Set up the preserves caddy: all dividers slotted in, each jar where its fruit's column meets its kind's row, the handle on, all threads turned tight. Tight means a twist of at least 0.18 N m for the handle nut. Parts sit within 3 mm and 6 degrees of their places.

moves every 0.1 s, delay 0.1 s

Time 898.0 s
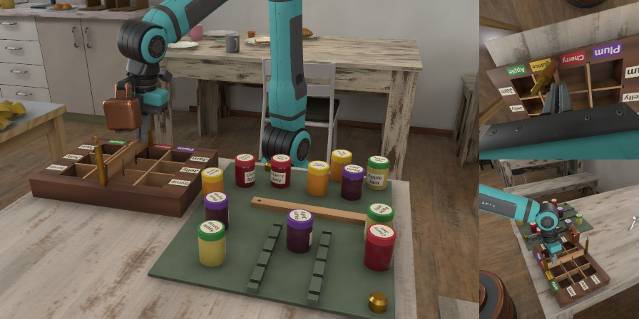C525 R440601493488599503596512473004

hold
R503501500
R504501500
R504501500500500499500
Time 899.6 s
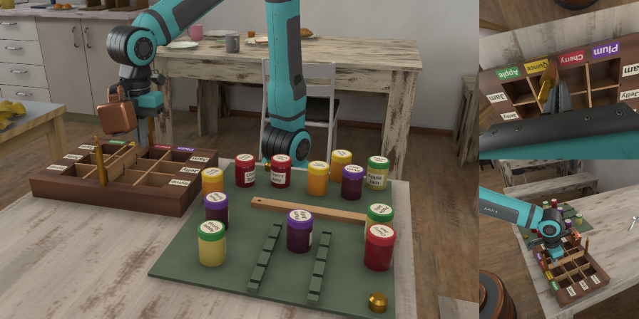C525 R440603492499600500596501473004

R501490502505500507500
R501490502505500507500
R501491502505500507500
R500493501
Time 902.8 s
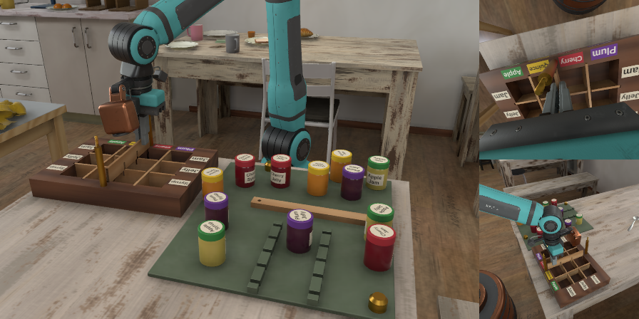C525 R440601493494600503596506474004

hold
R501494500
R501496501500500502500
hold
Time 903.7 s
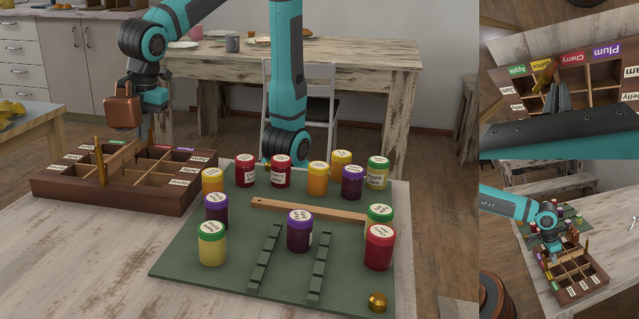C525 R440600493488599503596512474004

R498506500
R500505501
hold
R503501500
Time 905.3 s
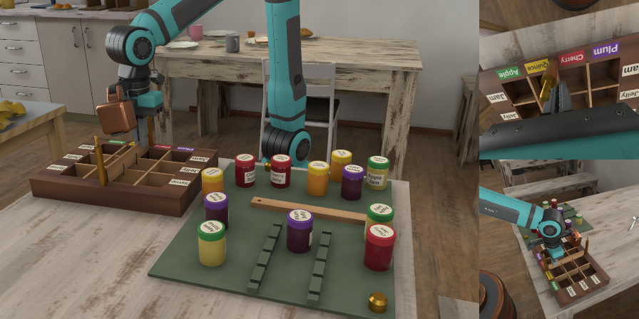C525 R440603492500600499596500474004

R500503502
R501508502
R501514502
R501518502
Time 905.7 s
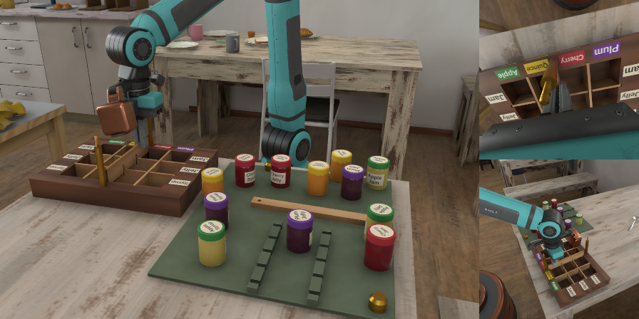C525 R440605492500600499596500474004

R502517502
R502515502
hold
hold
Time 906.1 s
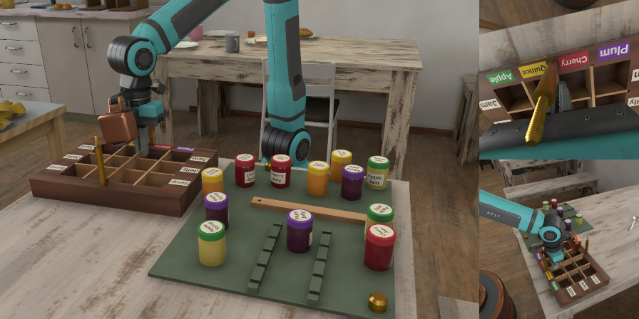C525 R440610492500600499596500474004

hold
hold
R501501503500500500516
hold
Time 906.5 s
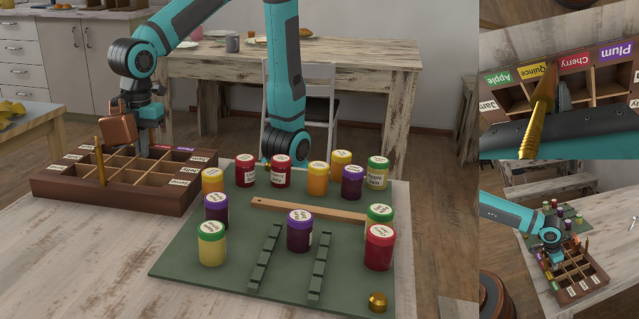C525 R440610492500600499596500474014

R501500502
hold
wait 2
R501492500
R502483500
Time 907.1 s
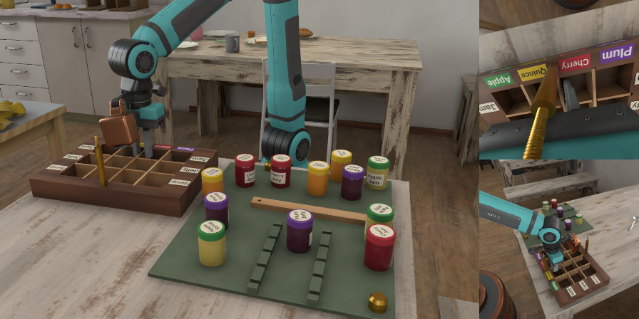C525 R440610493500600499596500474020

R504466497
R509453493500500500540
R518447483500501500500
R529449473501502500500
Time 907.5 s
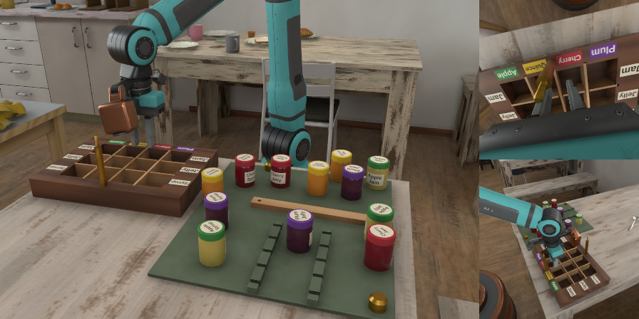C525 R442599491500600499596500473050

R539459462501503500500
R547470455500503500500
R552481450500503500500
R555489448500504499500
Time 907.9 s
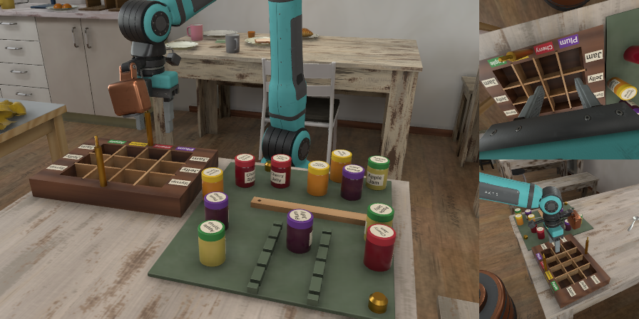C525 R455588478499600500596501470060

R556495447500504499500
R556500446500504499500
R555504447499504500500
R553508449499503500500
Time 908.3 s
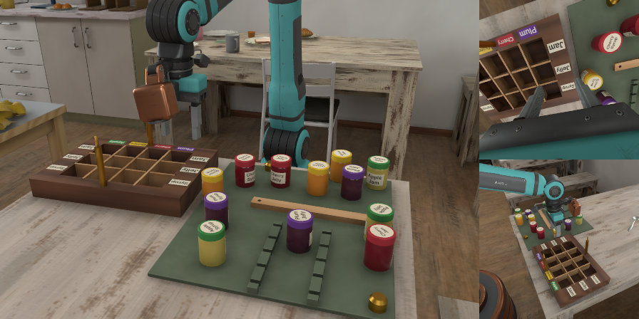C525 R472587462500600500594501466060

R544513458499503500500
R533518469
R519521482
R510521491
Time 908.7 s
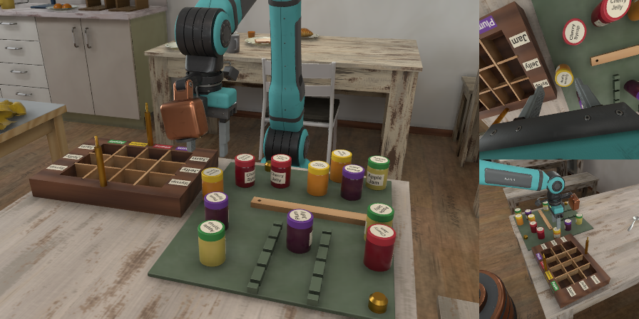C525 R484592450499600500593501464060

R503515498
hold
R500503501
hold
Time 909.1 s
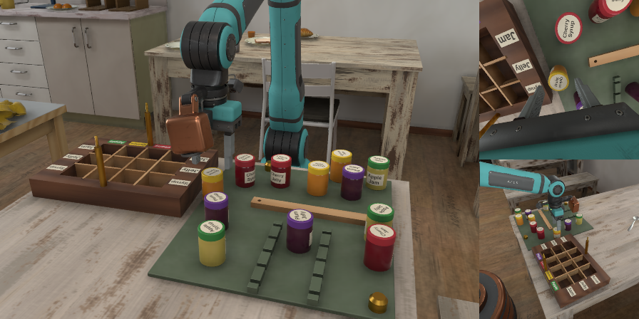C525 R484596450500600500593500464060

hold
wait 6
R499502501
R499507501
R499515501
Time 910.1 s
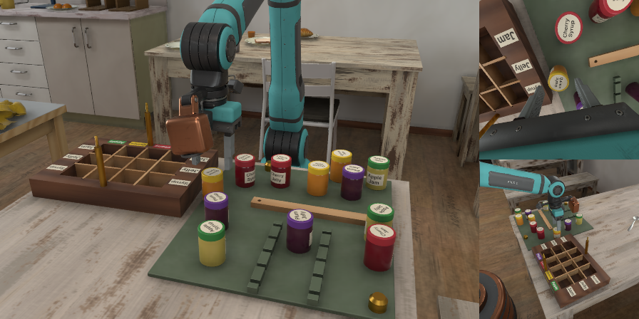C525 R484597450500600500593500464060

R500521501
R500521501
R500517501
R500510501
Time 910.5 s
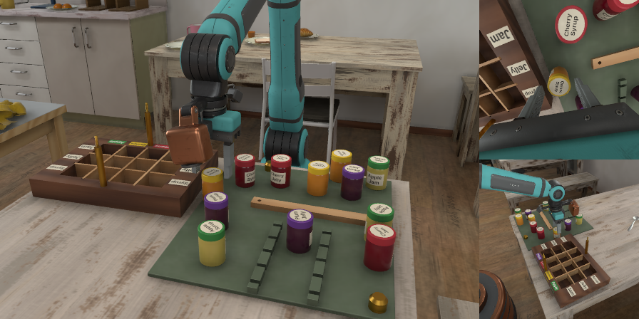C525 R484603450500600500593500464060

hold
hold
R501499501500500499480
hold
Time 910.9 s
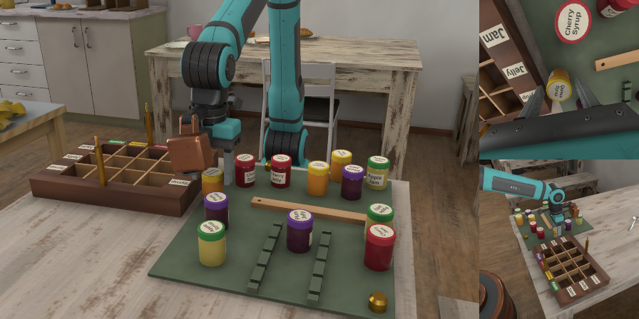C525 R484605450500600500593500464060

hold
R500499501
hold
R500499501500500500496
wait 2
R500493501
R500485501
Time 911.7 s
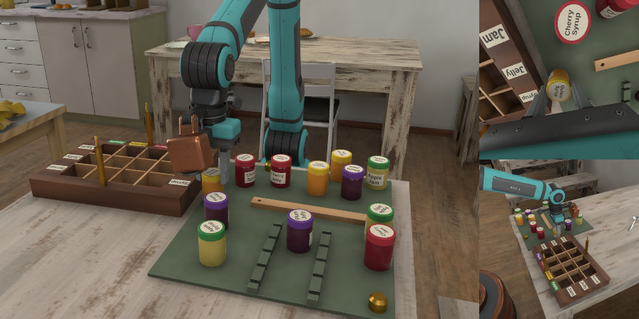C525 R484605450500600500593500464042

R499471501
R498460502
R491456503500501500500
R482461506
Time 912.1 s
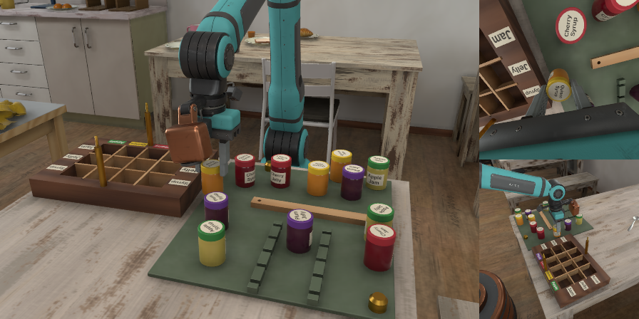C525 R484597450500600500593500464042

R466471509500502500500
R452482513500503500500
R440490516
R434495518500503501500
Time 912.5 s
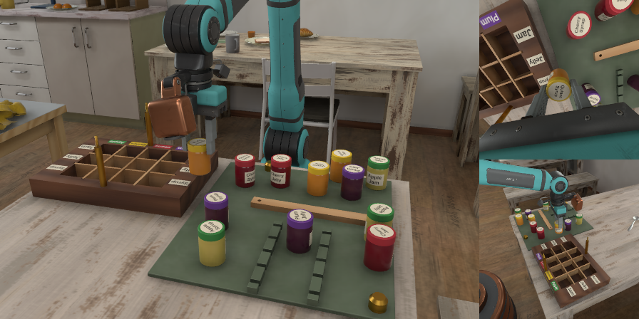C525 R473588452501600500592499462042

R432497518500503501500
R431499518500504501500
R431500518
R431500518500504501500
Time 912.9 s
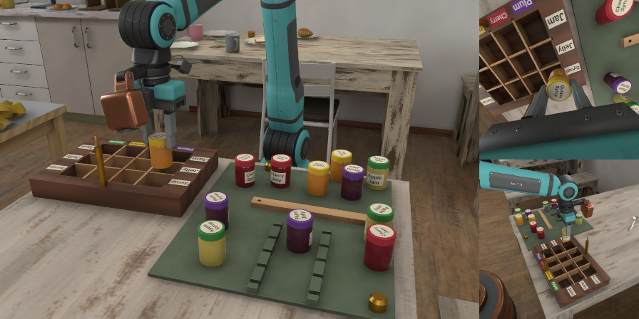C525 R452588457501600500591499459042

R433502518
R437503517500503501500
R449506514
R463509511500502500500
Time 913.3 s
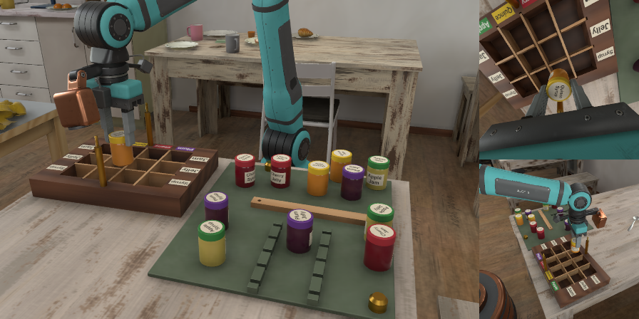C525 R432589462500600500590500456042

R478512507
R490513504
R497510502
hold
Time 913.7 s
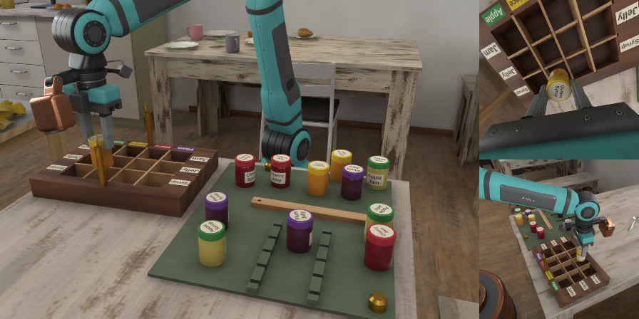C525 R424593464501600500589499454042

hold
R501499500
hold
hold
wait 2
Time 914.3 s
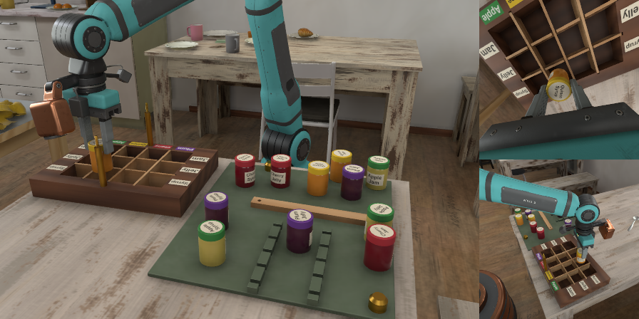C525 R424594464500600500589499454042

R502498500
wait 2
R502503500
R502508500
R502519499
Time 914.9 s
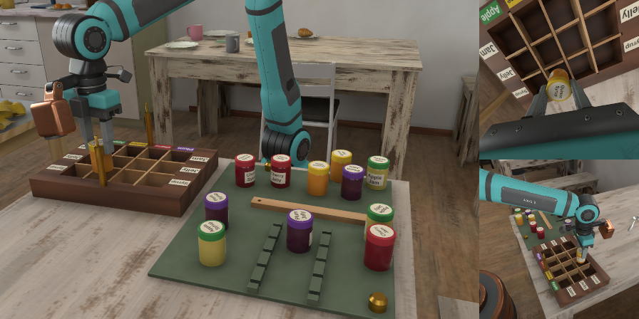C525 R424595464500600500589499454042

R502526499
R501527500
R501521501
R501513501500500501500
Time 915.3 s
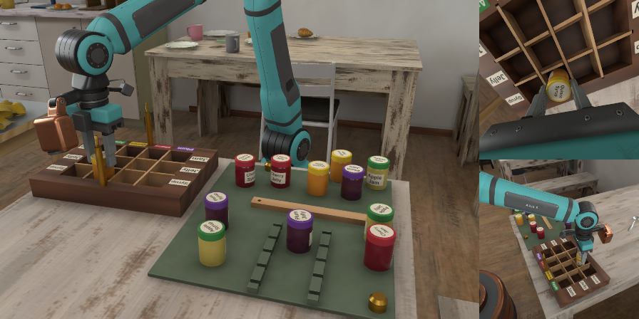C525 R424603464500600500589499454042

R501507501500500501511
hold
hold
hold
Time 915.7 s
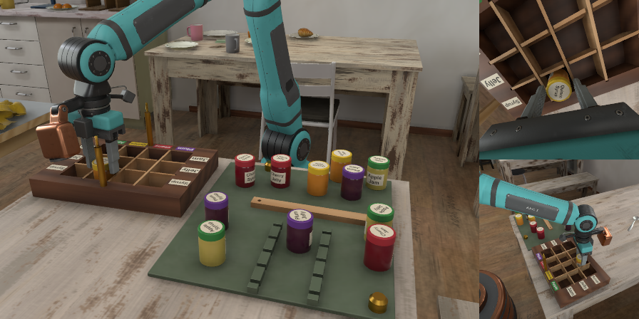C525 R424605464500600500589500454053

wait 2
R501493500
R502485500
R504470500
R507459499500499500506
R515459496
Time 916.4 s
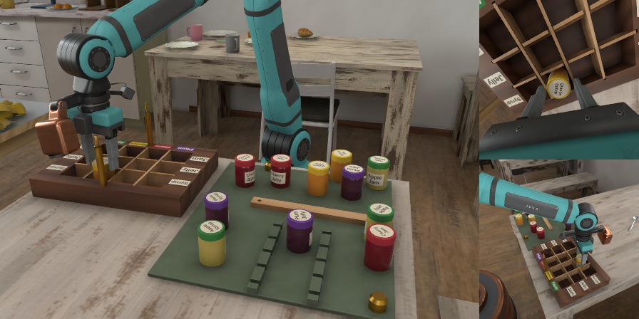C525 R425600464500600500589500454054

R524466493500497500500
R538479487500495500500
R550489481500494500500
R558495475500493500500
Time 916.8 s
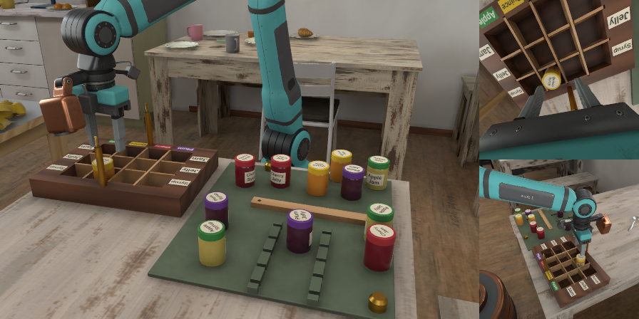C525 R432590461500600500590500457059

R563497469500492500500
R563499465500491499500
R562499461500491499500
R560499459500491499500
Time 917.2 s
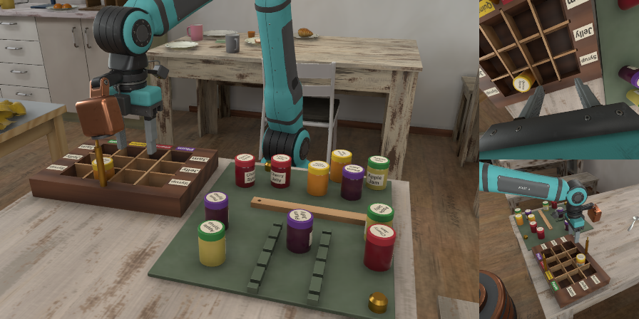C525 R451590452500600500594500465059

R559499456500491500500
R559500455500491500500
R558500454500491500500
R555501456499492499500
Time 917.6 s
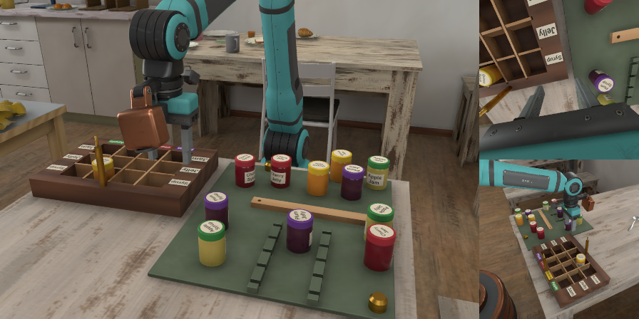C525 R469590438499600501597501475059

R551504459499493499500
R540507467499494499500
R529510477
R516514487500497500500
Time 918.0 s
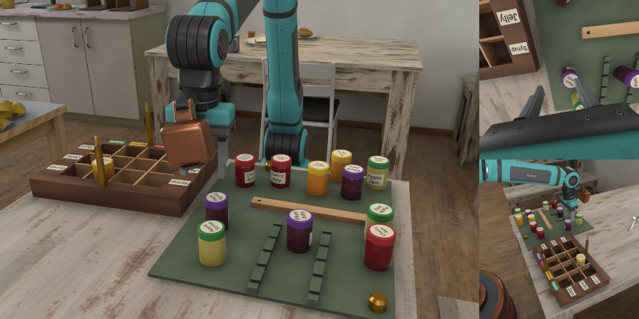C525 R485591426500600500598500482059

R508514495
R503511499
hold
hold
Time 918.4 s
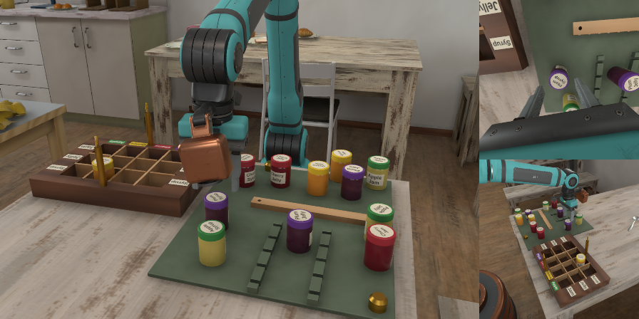C525 R488596424500600500599501484059

hold
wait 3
R499499501
R498499502
hold
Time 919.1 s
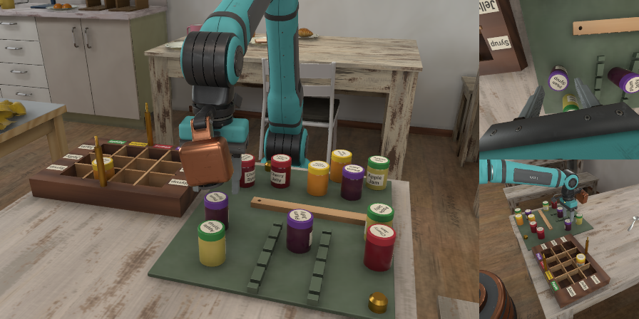C525 R487596424500600500599500484059

hold
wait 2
R500502501
R501506502
R501514502
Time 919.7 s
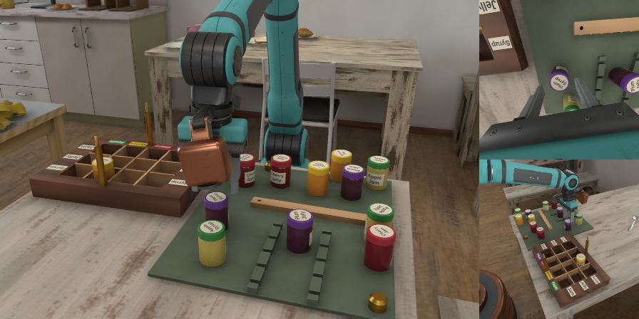C525 R487596424500600500599500484059

R500520501
R500521501
R500517501
R500510501
